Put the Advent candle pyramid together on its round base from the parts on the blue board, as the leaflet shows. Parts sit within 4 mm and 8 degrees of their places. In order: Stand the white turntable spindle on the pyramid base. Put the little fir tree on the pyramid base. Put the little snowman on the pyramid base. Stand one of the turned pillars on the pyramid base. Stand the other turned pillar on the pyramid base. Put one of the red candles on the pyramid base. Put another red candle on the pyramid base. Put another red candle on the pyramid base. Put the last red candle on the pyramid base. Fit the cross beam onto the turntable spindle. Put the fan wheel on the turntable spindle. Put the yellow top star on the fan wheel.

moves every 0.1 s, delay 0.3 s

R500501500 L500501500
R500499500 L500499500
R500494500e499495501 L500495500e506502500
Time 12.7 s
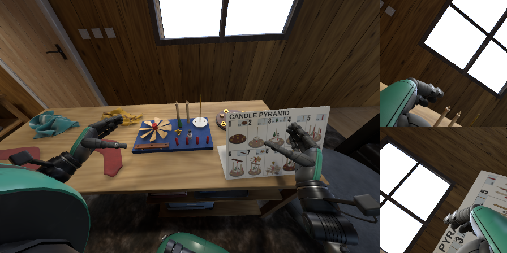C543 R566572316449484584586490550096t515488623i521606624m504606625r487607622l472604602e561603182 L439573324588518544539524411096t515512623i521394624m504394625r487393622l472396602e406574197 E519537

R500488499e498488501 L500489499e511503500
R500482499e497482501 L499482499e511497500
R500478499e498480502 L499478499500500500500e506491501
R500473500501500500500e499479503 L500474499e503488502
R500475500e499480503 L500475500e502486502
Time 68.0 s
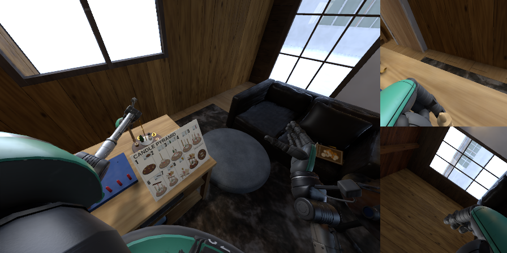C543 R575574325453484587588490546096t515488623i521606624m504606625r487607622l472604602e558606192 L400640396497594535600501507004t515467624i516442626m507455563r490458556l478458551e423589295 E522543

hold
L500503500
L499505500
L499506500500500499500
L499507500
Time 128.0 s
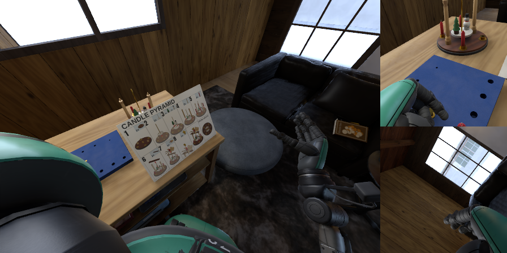C547 R572571316453484587588490546096t515488623i521606624m504606625r487607622l472604602e553603184 L373624302550587502503500400012t515472624i515434625m506457574r490460566l479461559e404583216 E522543

L508514500
L506512500t500498500i500503500
L504508500t500496500i500505500
L502505500t500496500i500505500
Lt500496500i501505500
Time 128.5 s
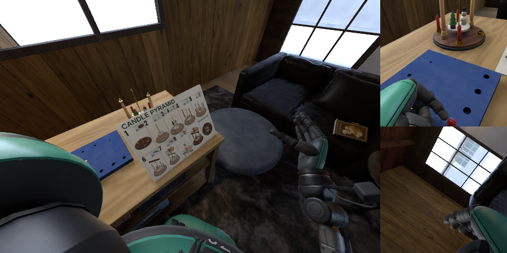C547 R572571316453484587588490546096t515488623i521606624m504606625r487607622l472604602e553603184 L377631302551586501503499400012t515472624i515434625m506457574r490460566l479461559e407585216 E522543

Lt500496500i501505500
Lt500496500i501505500
Lt499500500i500502500
Lt500496499i500505498
Lt501492497i501509496m500500497r500500497l500499498
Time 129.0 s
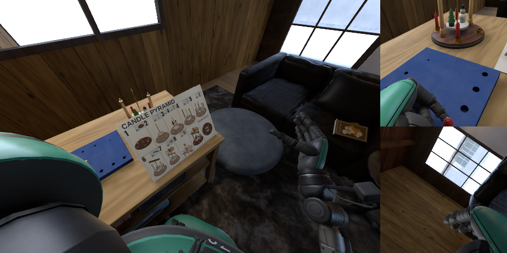C547 R572571316453484587588490546096t515488623i521606624m504606625r487607622l472604602e553603184 L378633302551586501503499400004t515467624i516440626m506457574r490460566l479461559e408586216 E522543

L500500500t501488496i501511496l501500497
L500491500m500500497r500500497l501499497
L499482501m500500497r500500497l501499497
L497473507i502511496m500500497
L495468514500499500500m500500497r500500497l500500498
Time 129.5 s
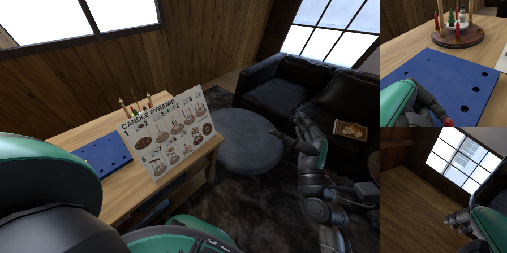C547 R572571316453484587588490546096t515488623i521606624m504606625r487607622l472604602e553603184 L378632302551586501503499400002t515466624i516442625m506457571r490460563l479461557e408586216 E522543

L497465527m500500497r500500497l500500498
L501466538500498500500
L510470546m500500497r500499497l500499498
L518477548500498500500e483495523
L525484548501497500500t502489497m500500497l500499498e486496523
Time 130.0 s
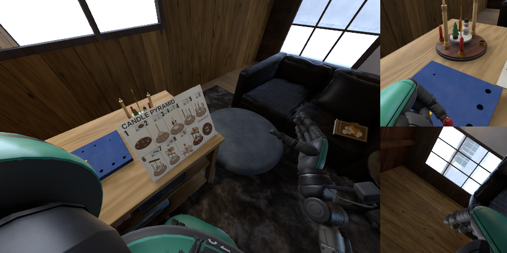C547 R572571316453484587588490546096t515488623i521606624m504606625r487607622l472604602e553603184 L377618308551586502504499400002t515466624i516442625m506456568r490460560l479460554e403583218 E522543

L530489548501497500500
L533494547m500499498r500499499l500499499
L535498546500498500500
L537502544501497500500
L539504543501497501500
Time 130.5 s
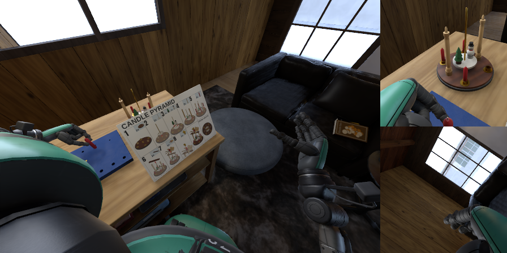C547 R572571316453484587588490546096t515488623i521606624m504606625r487607622l472604602e553603184 L386607332551586504508500400002t515466624i516442625m506456564r490459557l478459551e395581230 E522543

L540506542501497501500
L540508542501497500500
L541511541501497500500
L541513540501497500500e500497535
L541515539501497500500e503497536
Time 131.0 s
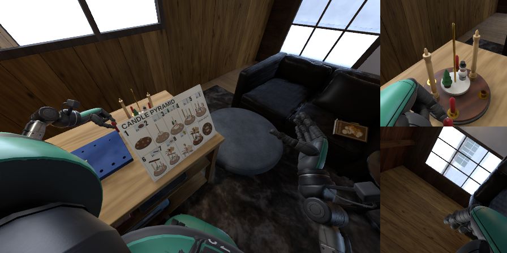C547 R572571316453484587588490546096t515488623i521606624m504606625r487607622l472604602e553603184 L405607355550586506512500401002t515466624i516442625m506455563r490458556l478458551e392581246 E522543

L541517538501497500500e509501536
L538519534501497500500
L533521529500497501500
L522521519
L512519510501498500500
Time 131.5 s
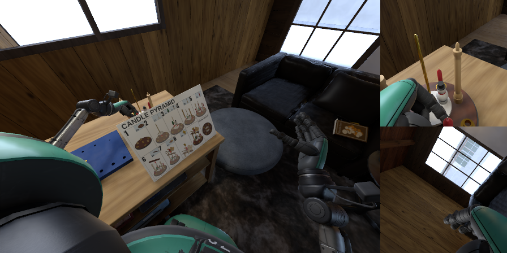C548 R572571316453484587588490546096t515488623i521606624m504606625r487607622l472604602e553603184 L426613376550586508516500401002t515466624i516442625m506455563r490458556l478458551e394581264 E522543

L504513502
hold
L500502500
hold
hold
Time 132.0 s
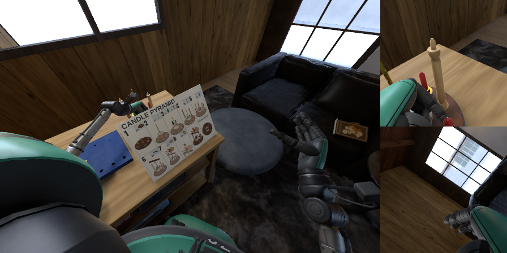C548 R572571316453484587588490546096t515488623i521606624m504606625r487607622l472604602e553603184 L436622385550586510519500402002t515466624i516442625m506455563r490458556l478458551e400584272 E522543

L500503501499500500500
L499505501498500499500
L499506501497500499500
L500507501497500499500
L500506502
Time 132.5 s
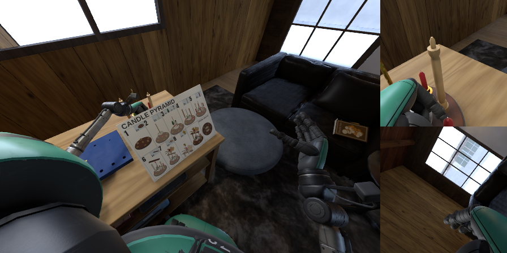C548 R572571316453484587588490546096t515488623i521606624m504606625r487607622l472604602e553603184 L436622385550586510520500402002t515466624i516442625m506455563r490458556l478458551e400584273 E522543

L500506501498500500500
L500505500499500500500
L500504500
L500503500
L500503500
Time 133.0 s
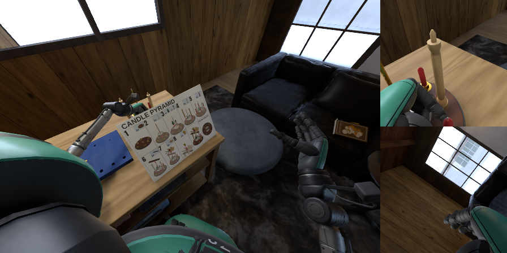C548 R572571316453484587588490546096t515488623i521606624m504606625r487607622l472604602e553603184 L436625386551586506519496402002t515466624i516442625m506455563r490458556l478458551e401584275 E522543

L500504500
L500505500
L500506500
L500506500
L500506500
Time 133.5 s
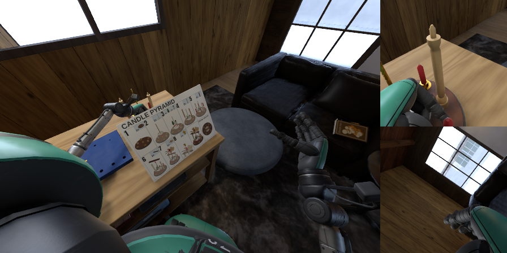C548 R572571316453484587588490546096t515488623i521606624m504606625r487607622l472604602e553603184 L436626386551586506520496402002t515466624i516442625m506455563r490458556l478458551e402585275 E522543

L500506500
hold
hold
L500501500
hold
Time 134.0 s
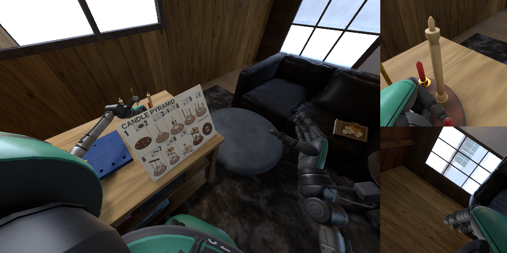C548 R572571316453484587588490546096t515488623i521606624m504606625r487607622l472604602e553603184 L436629386551586506519496402002t515466624i516442625m506455563r490458556l478458551e403585275 E522543

Lt501492498i501508498r500499500
Lt500497499i500503499
Lt500501500i500499500r500501500
Lr500501500
Lt500502500i500498500
Lt500502500i500498500
